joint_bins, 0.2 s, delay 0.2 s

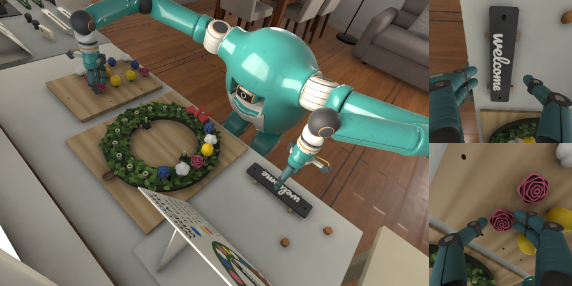R joints 110 94 -74 90 -79 88 -23, 541 -425 814, 0 1 -100, -70 -72 -1, 46, tips 0 -32 146, 12 31 146, -12 31 147. L joints 139 114 -93 141 -72 89 55, 339 319 844, -1 0 -100, 100 2 -1, 80, tips 0 49 146, 12 -48 147, -12 -48 147. Torso joints 294. Base. Camera 855 368 1413, -57 -37 -74, -68 71 16

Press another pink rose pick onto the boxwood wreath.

128 128 128 128 128 128 128 47 128 127 128 128 130 128 128 124 128 128 128 128 128 128 128 128 162 128 128 128 128 128 128 128 128 128 128 128 128 128
